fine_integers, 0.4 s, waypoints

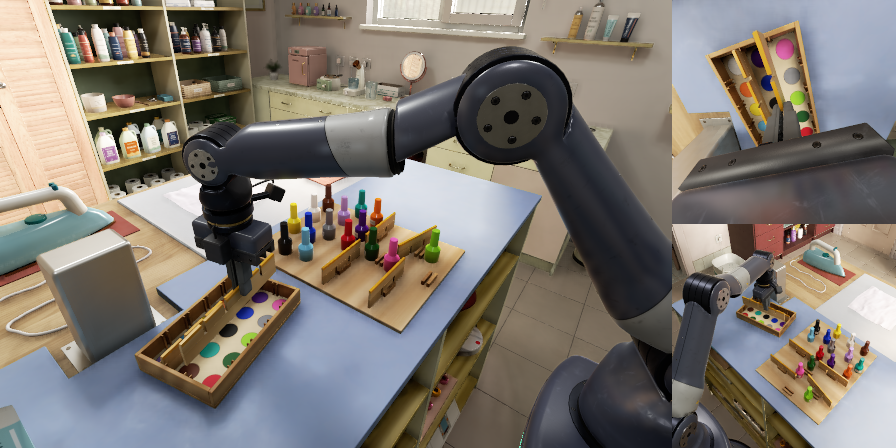R 608 229 100, 0 -3 -100, -97 -24 0, 3. Base. Camera 205 499 492, 53 -68 -51, -78 -63 2
60794,22936,10006,24553,-19199,394,307,0,0,0

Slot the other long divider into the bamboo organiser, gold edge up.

60854,23084,8309,24588,-19232,457,353,-1,17,3
